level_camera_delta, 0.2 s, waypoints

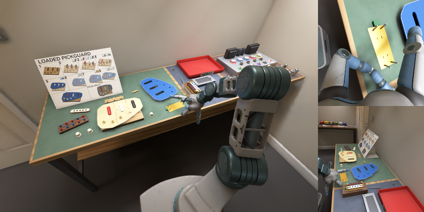R 159 656 584, -42 87 28, 56 0 83, 3, tips 0 -11 127, 119 0 142, 0 11 127, -118 0 143. Base. Head -13 47. Camera 647, 0 73 69, 100 0 0

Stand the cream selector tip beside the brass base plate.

R502483500509491485497t500501499i500500500m500499499r499500499
